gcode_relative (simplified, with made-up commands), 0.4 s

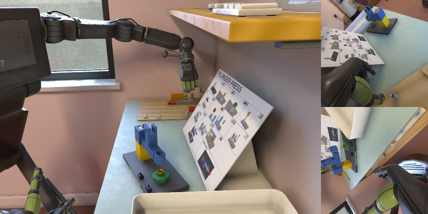R 402 -177 102, -37 91 17, 34 30 -89, 96, tips 15 -12 123, 21 106 124, 4 106 125, -13 107 122, -28 104 102. L 483 522 130, 2 6 -100, -41 91 5, 35, tips 15 -12 125, 15 -82 126, 6 -43 74, -10 -40 66, -22 -39 60. Base. Camera 859 -511 504, -41 83 -37, 90 43 -3

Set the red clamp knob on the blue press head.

T2 G91 G1 X0.9 Y36.6 Z-14.2 A-1.4 B0.3 C15.9 S35.5
